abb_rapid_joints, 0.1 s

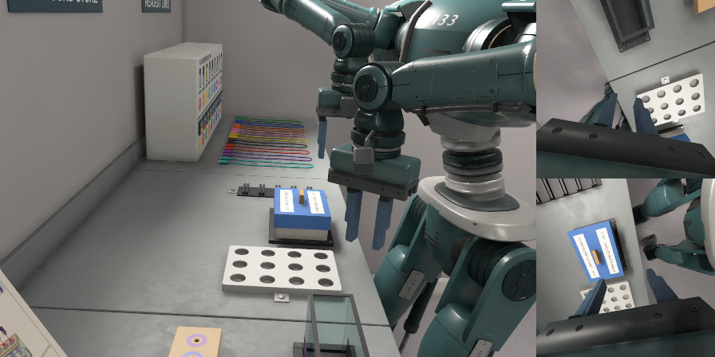R joints 109 13 -103 129 -81 72 33, 253 -9 178, 0 0 -100, -98 19 0, 69. L joints 112 73 -123 137 -94 78 -73, 305 272 137, 0 0 -100, 71 -70 0, 30. Torso joints 467. Base. Camera 556 856 426, -17 -93 -32, -99 16 5
T_ROB_R: MoveAbsJ [108.7,13.3,-103.3,128.7,-80.5,72.1,32.6], vmax, fine, tool0;
T_ROB_R: g_MoveTo 69.5;
T_ROB_L: MoveAbsJ [112.4,73.3,-123.1,136.9,-94.0,77.6,-72.7], vmax, fine, tool0;
T_ROB_L: g_MoveTo 29.5;
Set_torso [466.8];
Set_base [0.0,0.0,0.0];

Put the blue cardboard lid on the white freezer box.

Stop;
